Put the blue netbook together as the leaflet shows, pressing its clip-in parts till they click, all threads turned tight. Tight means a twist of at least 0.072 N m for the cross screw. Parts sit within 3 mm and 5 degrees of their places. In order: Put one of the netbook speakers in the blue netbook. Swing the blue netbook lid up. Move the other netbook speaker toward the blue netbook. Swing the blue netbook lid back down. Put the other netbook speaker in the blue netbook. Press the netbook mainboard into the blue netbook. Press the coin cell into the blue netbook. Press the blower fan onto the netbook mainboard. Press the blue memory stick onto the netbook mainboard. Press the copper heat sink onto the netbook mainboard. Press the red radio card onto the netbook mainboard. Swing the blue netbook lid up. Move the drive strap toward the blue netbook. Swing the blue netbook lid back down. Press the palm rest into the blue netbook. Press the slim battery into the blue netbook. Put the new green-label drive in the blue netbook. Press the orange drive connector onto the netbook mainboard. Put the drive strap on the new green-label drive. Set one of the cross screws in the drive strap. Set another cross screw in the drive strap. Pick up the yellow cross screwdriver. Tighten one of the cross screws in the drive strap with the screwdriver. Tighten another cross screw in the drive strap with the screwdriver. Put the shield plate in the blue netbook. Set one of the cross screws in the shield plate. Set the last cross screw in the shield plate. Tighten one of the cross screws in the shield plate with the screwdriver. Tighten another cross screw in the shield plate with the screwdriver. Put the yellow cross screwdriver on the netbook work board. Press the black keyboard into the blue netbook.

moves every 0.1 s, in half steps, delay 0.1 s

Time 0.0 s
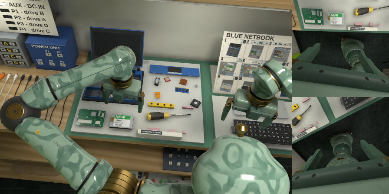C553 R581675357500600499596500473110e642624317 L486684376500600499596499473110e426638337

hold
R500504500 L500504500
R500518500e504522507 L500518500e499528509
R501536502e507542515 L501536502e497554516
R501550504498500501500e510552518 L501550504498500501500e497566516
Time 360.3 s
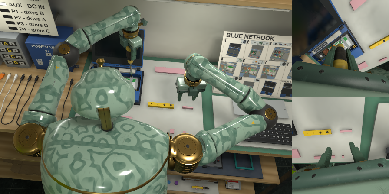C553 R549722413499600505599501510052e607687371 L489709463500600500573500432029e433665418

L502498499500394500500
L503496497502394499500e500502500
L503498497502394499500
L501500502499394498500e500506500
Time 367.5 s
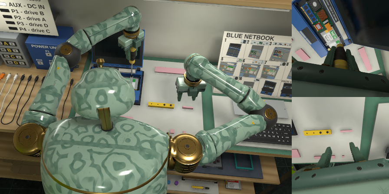C553 R549721413499600505599500510052e607687371 L490710463500600500572500570029e434665418

L499506496499566498500
L499506496499592498500
L497506499497604499500
L499506496498608501500
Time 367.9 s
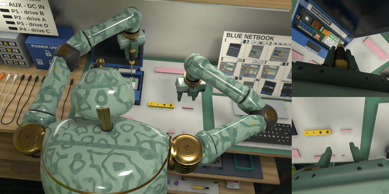C553 R549722413499600505599501510052e607687371 L489710463500600501596500528029e433668419

L499506496498610501500
L497506497498610501500
L497506499496612501500
L496506501496610501500
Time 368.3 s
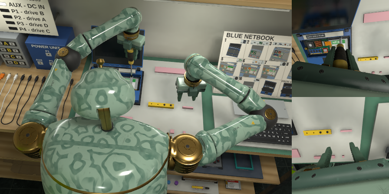C553 R549722413499600505599501510052e607687371 L489710462500600501587500451029e432673420

L495506497498610501500
L496506499498610501500
L496506499499610503500
L497506503497610503500
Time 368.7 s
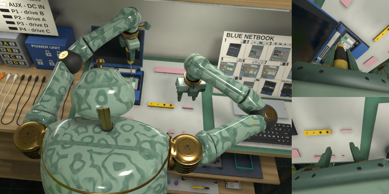C553 R549722413499600505599501510052e607687371 L489710463501600501526500403029e433678421

L496506501499610503500
L497506503499610503500e505508496
L496506501501612502500e503502501
L496506501501610502500e503502501
